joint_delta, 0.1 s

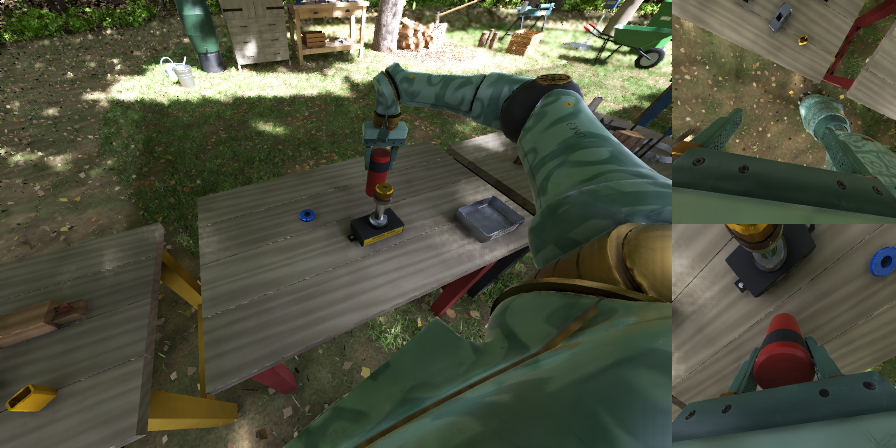R joints 105 58 -105 68 -114 99 13, 557 -473 144, -1 1 -100, 56 83 0, 59. L joints 126 -8 64 96 -3 149 18, 333 482 446, 0 0 -100, 0 -100 0, 110. Torso joints 280. Base. Head -34 49. Camera 156 -45 532, 54 -37 -75, -56 -83 0

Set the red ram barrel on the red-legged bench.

R450497525492499460685487 L500502500501501499499500 B500500500
